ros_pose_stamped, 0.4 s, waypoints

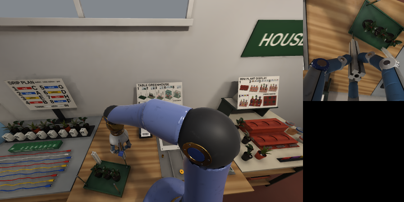R 338 275 280, 3 5 -100, 26 96 6, 15, tips 0 -12 146, 15 8 146, -15 8 146. Base. Camera 27 143 805, 81 -8 -58, -9 -100 0
pose: {position: {x: 0.3384, y: 0.2748, z: 0.2804}, orientation: {x: 0.134, y: 0.991, z: 0.026, w: 0.011}}
gripper: {position: 0.0148}
thumb: {thumb_x: 0.0000, thumb_y: -0.0120, thumb_z: 0.1456}
index: {index_x: 0.0154, index_y: 0.0084, index_z: 0.1463}
middle: {middle_x: -0.0146, middle_y: 0.0080, middle_z: 0.1465}
base: {forward: 0.0000, left: 0.0000, turn_left: 0.000}

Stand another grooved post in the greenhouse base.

pose: {position: {x: 0.3385, y: 0.2752, z: 0.2712}, orientation: {x: 0.133, y: 0.991, z: 0.028, w: 0.011}}
gripper: {position: 0.0004}
thumb: {thumb_x: 0.0010, thumb_y: -0.0082, thumb_z: 0.1437}
index: {index_x: -0.0066, index_y: 0.0036, index_z: 0.1346}
middle: {middle_x: 0.0065, middle_y: 0.0037, middle_z: 0.1358}
base: {forward: 0.0003, left: 0.0003, turn_left: 0.000}
